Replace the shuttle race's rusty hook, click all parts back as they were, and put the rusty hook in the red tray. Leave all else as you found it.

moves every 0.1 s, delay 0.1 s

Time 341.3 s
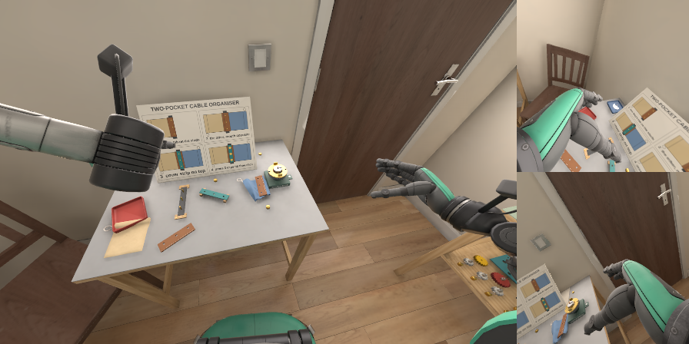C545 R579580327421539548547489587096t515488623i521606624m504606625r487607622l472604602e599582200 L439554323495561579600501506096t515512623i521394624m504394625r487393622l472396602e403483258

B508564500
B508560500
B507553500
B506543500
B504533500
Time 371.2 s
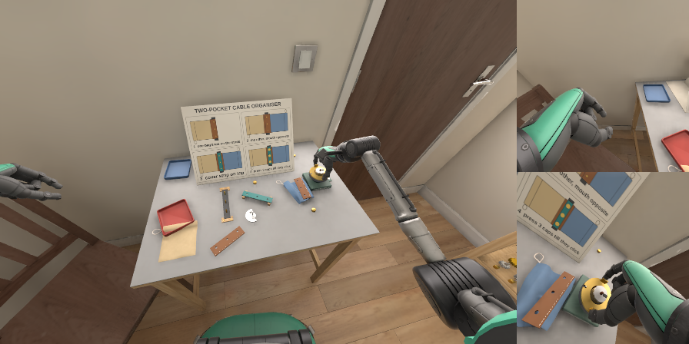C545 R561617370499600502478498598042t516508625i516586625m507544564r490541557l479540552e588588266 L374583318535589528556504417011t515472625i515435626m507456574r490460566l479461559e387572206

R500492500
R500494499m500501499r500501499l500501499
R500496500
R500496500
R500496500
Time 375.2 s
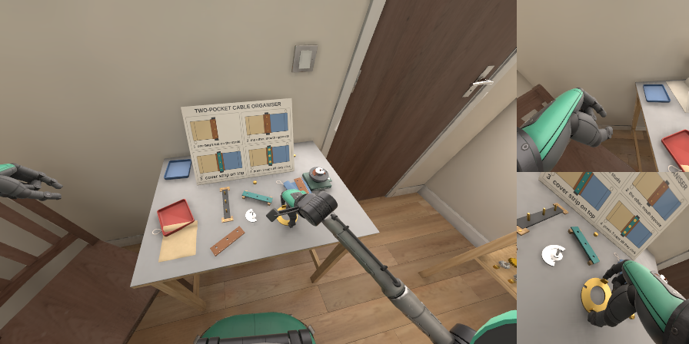C545 R525630329500600502479498598049t515504624i515589625m507545562r490543556l478542551e585598242 L374583318535589528556504417011t515472625i515435626m507456574r490460566l479461559e387572206

Rt500496500r500499504l500499504
Rm500500506r500497505l501498505
R500497500m500500506r500498506l501499506
R500485500l500500503
R500471500m499499504r500501503l500500503
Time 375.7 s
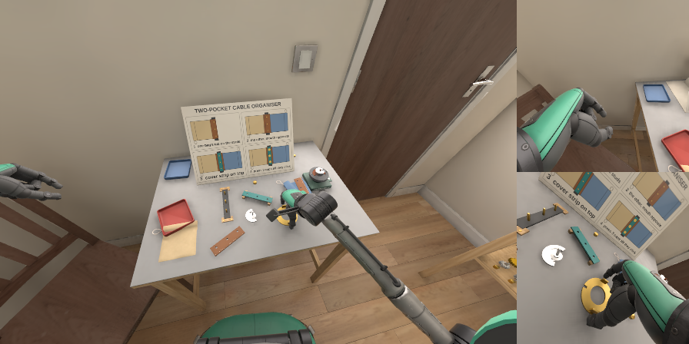C545 R525629329500600502479498598056t515499624i515595625m507544572r490540563l479539557e585598242 L374583318535589528556504417011t515472625i515435626m507456574r490460566l479461559e387572206

R500463500r500500502
R500465500m500500501
R500477500
hold
hold
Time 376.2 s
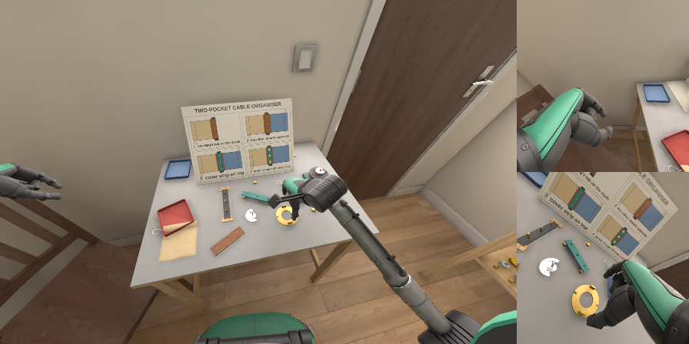C545 R525615329500600502479498598056t515499624i515595625m506544574r490540566l478539559e585598247 L374583318535589528556504417011t515472625i515435626m507456574r490460566l479461559e387572206

R500500500
hold
Rm500500501
Rt500497500i502504500m499501511
Rt500493500i505508500m498513534
Rt500491499i507509499m499544547
Rt500492499i507507499m501558538
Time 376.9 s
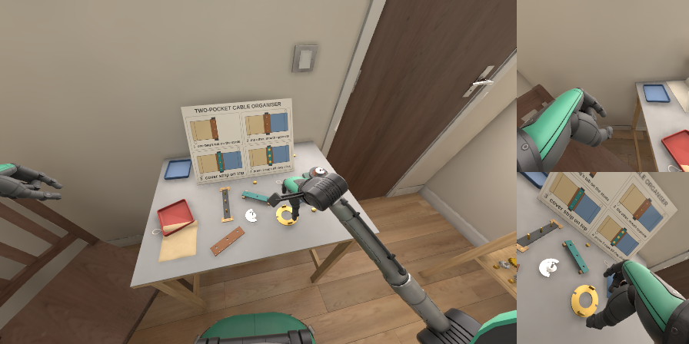C545 R525615330500600502479498598067t515494624i518601625m505548598r490540566l478539559e585598247 L374583318535589528556504417011t515472625i515435626m507456574r490460566l479461559e387572206

Rm502548517
Ri502503499m501526502
hold
Rm500503499
hold
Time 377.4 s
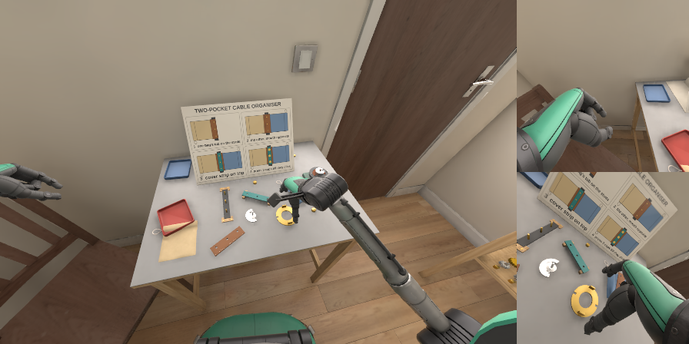C545 R525615330500600502479498598096t515488623i524604625m506606626r490540566l478539559e585598247 L374583318535589528556504417011t515472625i515435626m507456574r490460566l479461559e387572206

R501495501t500510502i500495501m500495500
R503484503t500515501i500490500m500490500
R507477508t500515501i500490500m500488500
R513478515t500511500i500494499m500488500
R519484521501500501500t500511500i500493499m500488500
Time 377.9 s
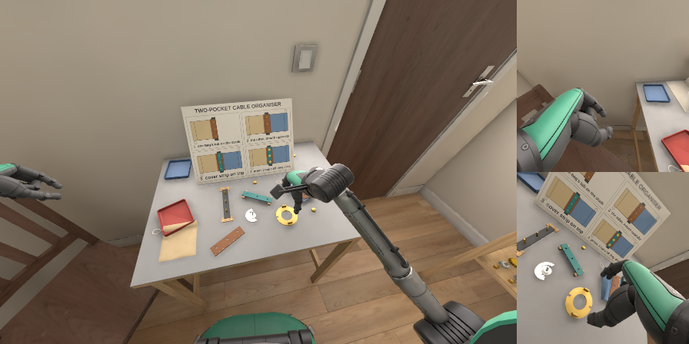C545 R528607333500600502478498598074t515504624i523592626m506593625r490540566l478539559e585597251 L374583318535589528556504417011t515472625i515435626m507456574r490460566l479461559e387572206

R524488526t500513500i500489500m500488500
R526492529t500511500i500489500m500488500
R528496530t500503500i500489500m500490500
R528499531501500500500t500502500i500495500m500495500
R528500531t500502500i500495500m500497500
